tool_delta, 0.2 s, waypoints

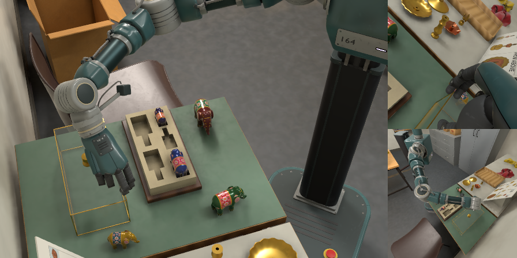R -171 961 721, 5 100 4, 55 1 -84, 41, tips 15 19 124, 24 75 126, 6 75 125, -10 40 66, -21 39 60. Base. Camera 1079, 0 74 67, 100 0 0

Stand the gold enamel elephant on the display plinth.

R475521499500497518501t500500500i500499500m500500500r500500500l500500500 B500500500
